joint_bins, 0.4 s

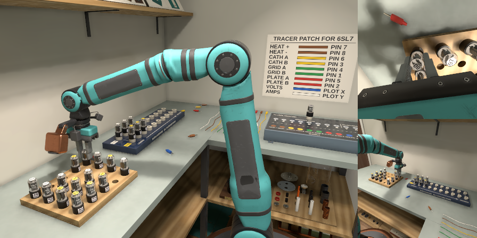R joints 10 6 104 0 70 -86, 690 -111 62, 0 0 -100, -97 25 0, 28. Base. Camera 227 745 514, 11 -94 -33, -99 -11 -2

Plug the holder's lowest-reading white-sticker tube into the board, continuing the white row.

131 123 106 128 154 129 0 128 128 128
